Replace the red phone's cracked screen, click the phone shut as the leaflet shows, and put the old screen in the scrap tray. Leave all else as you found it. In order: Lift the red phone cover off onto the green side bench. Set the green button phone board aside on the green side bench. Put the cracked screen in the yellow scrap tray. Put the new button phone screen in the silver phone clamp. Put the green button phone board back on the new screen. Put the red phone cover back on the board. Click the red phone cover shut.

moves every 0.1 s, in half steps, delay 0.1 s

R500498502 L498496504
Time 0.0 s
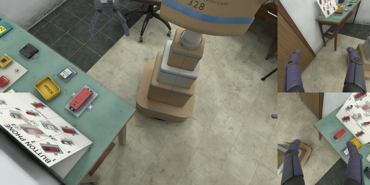C566 R477658386506580440402493480126t500426646i500574647e480567472 L653684293412545490496515599126t500575646i500426647e695631359

B503498497
L500496502 B511492488
B522483476
B530476467
B535472461
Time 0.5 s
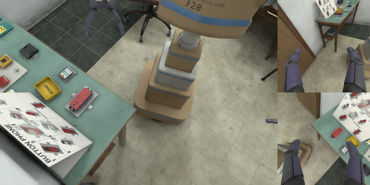C566 R470658386503580440402492485126t500426646i500574647e476567472 L641684286411545494500515599126t500575646i500426647e688631352

B538470459
R503496506 B537471460
B531476466
B521483476
B511491488
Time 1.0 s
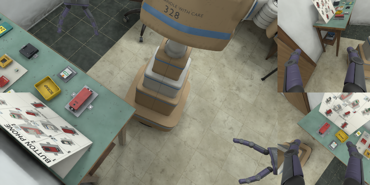C566 R444659389496580440400493498126t500426646i500574647e464567474 L601684266411546506514514598126t500575646i500426647e657631326

hold
L507498505
hold
hold
hold
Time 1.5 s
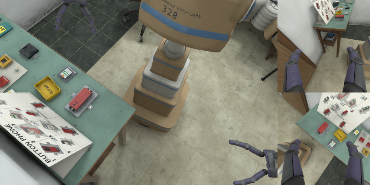C566 R443658390494580440400492499126t500426646i500574647e462567475 L598684266411545507515515598126t500575646i500426647e652631322

hold
hold
hold
hold
hold
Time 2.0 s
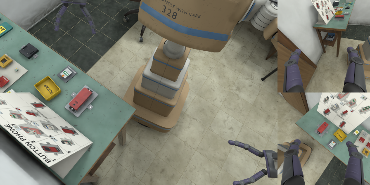C566 R443658390495580440400492499126t500426646i500574647e461567474 L598684266411545507515515598126t500575646i500426647e652631322

hold
R494498503498504498500
R485498506496510497500e487514512
R473500507491516493500e479526523
R461504509488522487500e470538532
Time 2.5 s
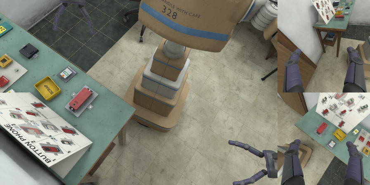C566 R441658390493579439400494504126t500426646i500574647e461568476 L598684265411545507515515598126t500575646i500426647e652631322

R453510510486530484500e462552537
R449520510485536478500e454566540
R449534508485538474500e448580538
R456550503486538469500e443596531
R467566496490536465500e440608519
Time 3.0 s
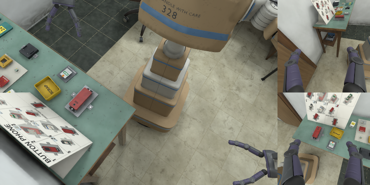C566 R428664391489572431406515531126t500426646i500574647e451583486 L598684266411545507515515598126t500575646i500426647e651631322

R482580484493534461500e436620504
R500592470499530458500e433624482
R523598455503522459500e437622459
R543600440510516463500e438618433
R558592433515508470500e447598410
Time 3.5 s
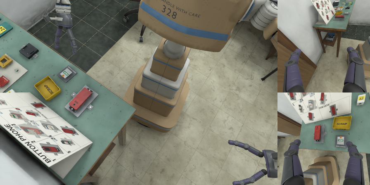C566 R427687384497573432429547552126t500426646i500574647e435613485 L598684266411546507515515598126t500575646i500426647e651631322

R570584425519500478500e452586387
R572572429522494485500e463562374
R570558429524492497500e473538362
R557542437525490509500e485516359
R542528447524488517500e498500365
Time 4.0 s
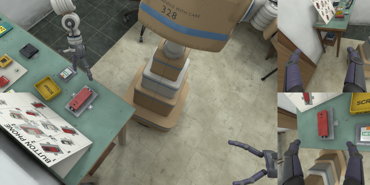C566 R444708365509584447434545560126t500426646i500574647e424632457 L598684265411546507515515598126t500575646i500426647e652631322

R524512451521488524500e509480370
R507500455518490530500e518468379
R492490463514494533500e524460396
R484480468510496533500e528458412
R478474470508496531500e527462424
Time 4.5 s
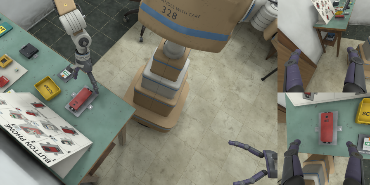C566 R447710353492592461422519559126t500426646i500574647e426627426 L598684265411545507515515598126t500575646i500426647e652631322

R479474476505496528500e527466438
R480476482503498522500e523474453
R485482490502500516500e517480472
R491488495
R498494500
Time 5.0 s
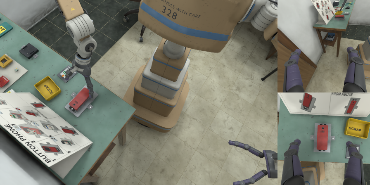C566 R442705348475590464419500558126t500426646i500574647e432618413 L598684265411545507515515598126t500575646i500426647e652631323

hold
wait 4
R499496506
hold
hold
hold
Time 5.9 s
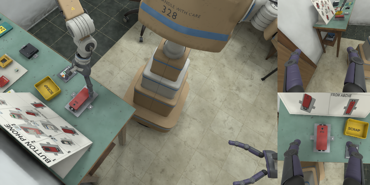C566 R442704348475590465419500558126t500426646i500574647e432618413 L598684265411545507515515598126t500575646i500426647e652631322

R500506498t500511500i500490500
R498514496t500512500i500488500
R495522493t500511500i500489500
R495528491500500500500t500507499i500490499
R497530490t500506500i500489500
R497528490t500505500i500489500
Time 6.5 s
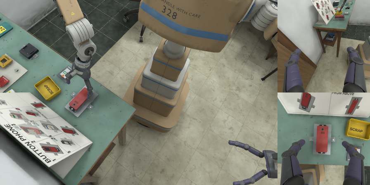C566 R441709346475590465419500559103t500440646i500559647e433621411 L598684265411545507515515598126t500575646i500426647e652631322

R495530493500500500500t500506500i500488500
R497530494t500507500i500490500
R498528496t500508500i500496500
R498526498t500508500i500496500
R498524498500500500500t500508500
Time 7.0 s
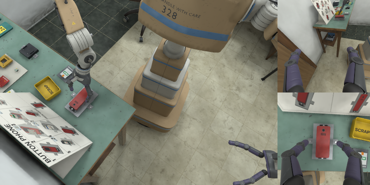C566 R440717343475590466419500558077t500450646i500544647e435626409 L598684265411545507515515598126t500575646i500426647e652631322

R500524502t500505500i500485498
R500520502t500499500i500499500
R500514502t500504500i500496500
R500512502t500501500i500506501
R500510502i500504500
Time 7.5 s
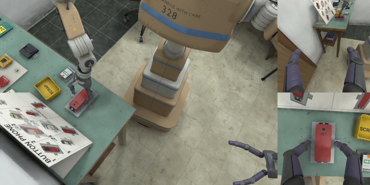C566 R440723343475591466419499558064t500456646i500538646e435629407 L598684265411545507515515598126t500575646i500426647e652631322

R500512504
R498512504
R498510504
R500508502
R500504502
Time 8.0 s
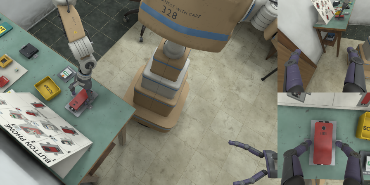C566 R440727343475590466419499558067t500458646i500542647e436632407 L598684265411545507515515598126t500575646i500426647e652631322

hold
hold
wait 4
Rt500512500i500488500
hold
Rt500512500i500488500
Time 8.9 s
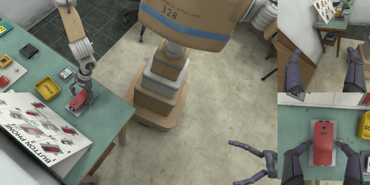C566 R440728343475590466419499558062t500460646i500540647e436632407 L598684265411545507515515598126t500575646i500426647e652631322

Ri500488500
Rt500502499i500498500
Rt500516495i500479493
Rt500531488i500460481
Rt500540481i500448469
R498494504i500449471
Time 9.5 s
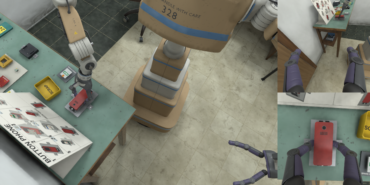C566 R440728343475590466419499558043t500469646i500529646e436632407 L598684265411545507515515598126t500575646i500426647e652631322

R498490504t500540482i500449470
R498484504t500539482
R498480504
R498476504
R500480504
R500482502
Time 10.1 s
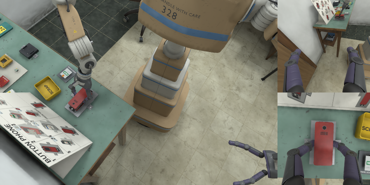C566 R440725343475590466419499558042t500470645i500529646e435630407 L598684265411545507515515598126t500575646i500426647e652631323

R500480500
R500482502
hold
hold
hold
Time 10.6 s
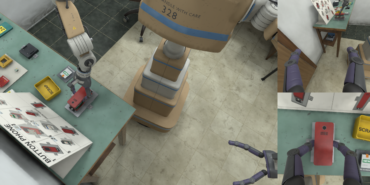C566 R440722343475590466419500558042t500470645i500529646e435628408 L598684265411545507515515598126t500575646i500426647e652631322

R500498502
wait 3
R502488502
R508480499
R533482486
R557492473
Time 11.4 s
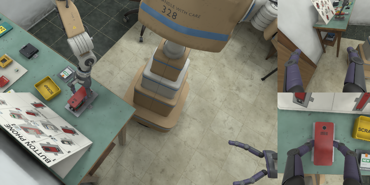C566 R440720343475590466419500558042t500470645i500529646e435628408 L598684265411545507515515598126t500575646i500426647e652631322

R576496461
R586498458
R588498457
R588500457e575506435
R578510462
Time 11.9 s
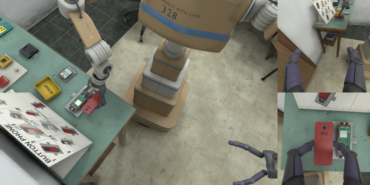C566 R459720332475590466419500558042t500470645i500529646e447629393 L598684265411545507515515598126t500575646i500426647e652631322

R569524468
R548540478
R523548491
R508540499
R500526502
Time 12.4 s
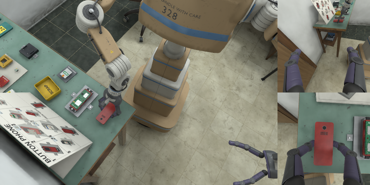C566 R474728325475591466419499559042t500470645i500529646e462635384 L598684265411545507515515598126t500575646i500426647e652631323

R500516502
R500510504
R500504504
hold
hold
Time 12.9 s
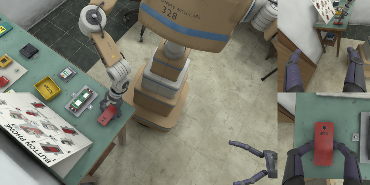C566 R475733325475590466419499558042t500470645i500529646e463639383 L598684265411545507515515598126t500575646i500426647e652631323

hold
Rt500533488i500454479
Rt500517498i500472492
Rt500490506i500505505
Rt500466503i500536502
Rt500459499i500543498
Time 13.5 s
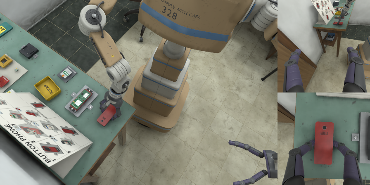C566 R475732325475590465419500558048t500467649i500532649e463638384 L598684265411545507515515598126t500575646i500426647e652631323

Rt500470497i500537496
Rt500486497i500521495
Rt500494498i500507498
Rt500495498
Rt500498499i500499500
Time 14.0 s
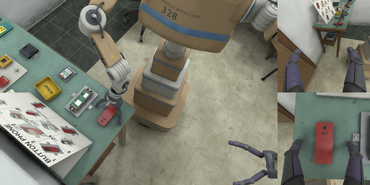C566 R475733325475590466419499558126t500427647i500574647e463639384 L598684265411545507515515598126t500575646i500426647e652631323

R498494502t500513500i500488500
R498490502t500513500i500488500
R498482504t500511499i500489499
R500472504t500506499i500489499
R498460504t500505500i500488500
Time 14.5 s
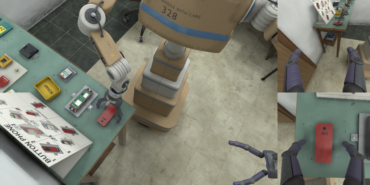C566 R475731325475590466419500558104t500440646i500560647e463637384 L598684265411545507515515598126t500575646i500426647e652631323

R497450504t500505500i500487500
R485452512t500506500i500487497
R470456518t500507500i500488493
R455468526t500508500i500486486
R445484529t500508499i500490487
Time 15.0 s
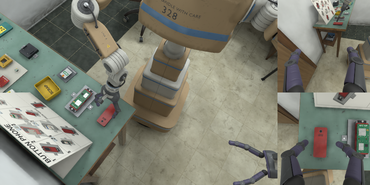C566 R471720327475590465419500558073t500449646i500540642e458630385 L598684265411545507515515598126t500575646i500426647e652631323

R443494531t500508495i500496493
R443498531t500508492i500499497
R443498531t500509489
R441498531498500500500t500505494i500499499
R443496531t500503495
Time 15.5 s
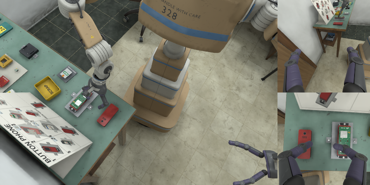C566 R456719334475590465419500558051t500464636i500532631e446628394 L598684265411545507515515598126t500575646i500426647e652631323

R443496531t500502496
R445498529t500503496
R449498528t500502501i500495499
R458502523t500508500i500487496
R470512518t500501499i500499499
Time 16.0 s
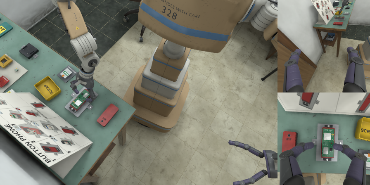C566 R442719341475590465419500558045t500467633i500529630e437627405 L598684265411545507515515598126t500575646i500426647e652631323

R485516510t500499497i500505501
R495514505t500497498
hold
R500502504
hold
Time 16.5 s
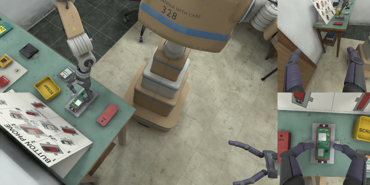C566 R439722342475590465419500558046t500468630i500531631e435629408 L598684265411545507515515598126t500575646i500426647e652631323

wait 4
R500508502
R500518502498500500500
R500526502
R498528502
R500524502
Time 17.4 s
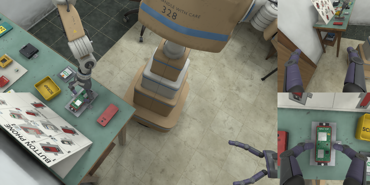C566 R440726342475590464419500558047t500468630i500531631e435631408 L598684265411545507515515598126t500575646i500426647e652631323

R500514502
R500506504
hold
hold
hold
hold
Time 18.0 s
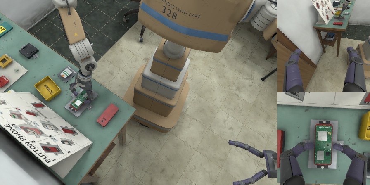C566 R440730342474590464419500558047t500468630i500531631e436634407 L598684265411545507515515598126t500575646i500426647e652631323

Rt500511500i500488500
hold
Rt500511500i500489500
Rt500501498i500498498
Rt500503497i500493495
Rt500506495i500490493
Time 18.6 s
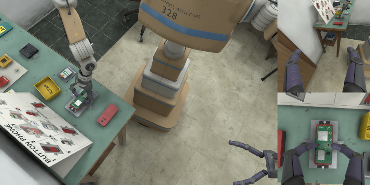C566 R440729342474590464419500558036t500474632i500527633e436634407 L598684265411545507515515598126t500575646i500426647e652631323

R498494502t500507497i500491495
R500488502t500509497i500489496
R498476504
R497462506
R482460520500502500500
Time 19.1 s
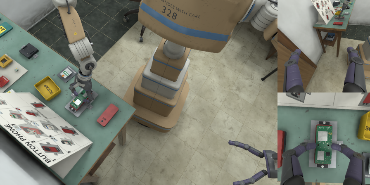C566 R439728342474590464419500558037t500473631i500527631e436633408 L598684265411545507515515598126t500575646i500426647e652631323

R457468541500506500500
R437482560500508500500e468480556
R428492569500510500500
R426496569500510500500
R426498569500510500500
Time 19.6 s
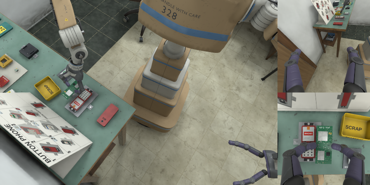C566 R428721353472590465422500563036t500473631i500527631e429627420 L598684265411545507515515598126t500575646i500426647e652631323

R424498572500510500500
R426498571500512500500
R426496569500512500500
R426496569500510500500
R424498572500510500500
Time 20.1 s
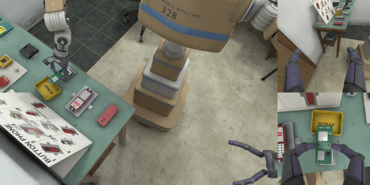C566 R408721371470590468428500570036t500473631i500527631e424627439 L598684265411545507515515598126t500575646i500426647e652631322

R426498571500510500500
R429504567500510502500
R437518560500510502500
R451536546498508500500
R471552528
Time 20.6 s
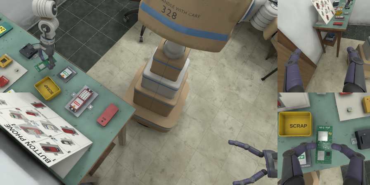C566 R390723388467590471435500576036t500473631i500527631e424628453 L598684266411545507515515598126t500575646i500426647e652631322

R490554513500502502500
R498542504
R502526502
R502516502
R502508502
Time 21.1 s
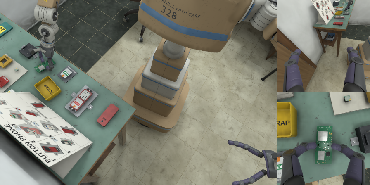C566 R385735392466590472437500578036t500473631i500527631e424633450 L598684265411546507515515598126t500575646i500426647e652631322

hold
R502498502
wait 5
R502496500
hold
hold
hold
R502498502
R502500502
hold
hold
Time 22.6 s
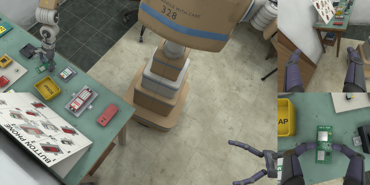C566 R386737392466590472437500578036t500474631i500527631e424634449 L598684265411545507515515598126t500575646i500426647e652631322

R502500502500500498500t500504498i500494498
Rt500499500i500499500
Rt500498500i500502500
Rt500495500i500505500
hold
hold
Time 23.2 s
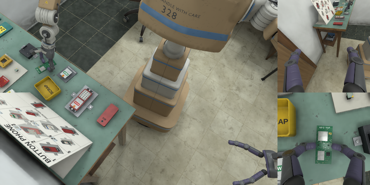C566 R386737392466590472437500577039t500472630i500528630e424634449 L598684265411545507515515598126t500575646i500426647e652631322

hold
Ri500503501
Ri500503501
Rt500499501i500504502
R500492502
R500480502
R500456502i500502501
